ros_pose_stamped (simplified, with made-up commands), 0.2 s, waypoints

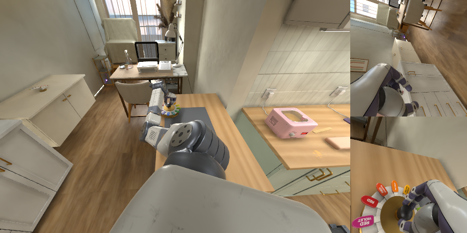R 343 -790 88, 1 1 -100, -38 -92 -1, 26, tips 16 25 124, 24 66 126, 6 66 126, -10 41 58, -22 41 53. L 481 339 324, 55 15 -82, -35 93 -6, 12, tips 15 -28 125, 16 -66 126, 7 -43 74, -10 -40 66, -22 -39 59. Base. Head -73 42. Camera 75 -80 640, 22 -71 -67, -96 -29 0
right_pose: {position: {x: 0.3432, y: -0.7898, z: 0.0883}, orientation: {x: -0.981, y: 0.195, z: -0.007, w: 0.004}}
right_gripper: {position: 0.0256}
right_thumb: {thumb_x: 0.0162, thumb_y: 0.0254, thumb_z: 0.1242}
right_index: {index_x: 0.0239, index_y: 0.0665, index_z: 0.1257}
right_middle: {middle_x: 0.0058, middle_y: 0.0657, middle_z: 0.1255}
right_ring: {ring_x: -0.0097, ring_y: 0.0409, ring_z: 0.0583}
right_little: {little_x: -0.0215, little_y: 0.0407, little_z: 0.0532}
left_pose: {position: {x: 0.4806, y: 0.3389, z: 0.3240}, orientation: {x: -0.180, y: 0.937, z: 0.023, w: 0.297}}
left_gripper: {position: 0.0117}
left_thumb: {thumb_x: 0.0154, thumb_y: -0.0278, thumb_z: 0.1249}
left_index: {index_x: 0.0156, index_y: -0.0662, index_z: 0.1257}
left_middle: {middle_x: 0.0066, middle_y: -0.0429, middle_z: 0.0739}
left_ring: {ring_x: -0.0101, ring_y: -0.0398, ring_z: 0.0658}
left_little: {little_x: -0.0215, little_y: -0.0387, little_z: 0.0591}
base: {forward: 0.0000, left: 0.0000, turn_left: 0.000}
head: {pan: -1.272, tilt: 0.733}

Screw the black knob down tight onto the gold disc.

right_pose: {position: {x: 0.3426, y: -0.7892, z: 0.0883}, orientation: {x: -0.906, y: 0.423, z: -0.001, w: 0.004}}
right_gripper: {position: 0.0110}
right_thumb: {thumb_x: 0.0156, thumb_y: 0.0319, thumb_z: 0.1226}
right_index: {index_x: 0.0228, index_y: 0.0605, index_z: 0.1243}
right_middle: {middle_x: 0.0056, middle_y: 0.0606, middle_z: 0.1239}
right_ring: {ring_x: -0.0098, ring_y: 0.0410, ring_z: 0.0580}
right_little: {little_x: -0.0215, little_y: 0.0417, little_z: 0.0522}
left_pose: {position: {x: 0.4801, y: 0.3391, z: 0.3242}, orientation: {x: -0.180, y: 0.937, z: 0.023, w: 0.297}}
left_gripper: {position: 0.0116}
left_thumb: {thumb_x: 0.0152, thumb_y: -0.0273, thumb_z: 0.1248}
left_index: {index_x: 0.0155, index_y: -0.0660, index_z: 0.1256}
left_middle: {middle_x: 0.0066, middle_y: -0.0430, middle_z: 0.0741}
left_ring: {ring_x: -0.0102, ring_y: -0.0396, ring_z: 0.0652}
left_little: {little_x: -0.0212, little_y: -0.0387, little_z: 0.0591}
head: {pan: -1.269, tilt: 0.733}
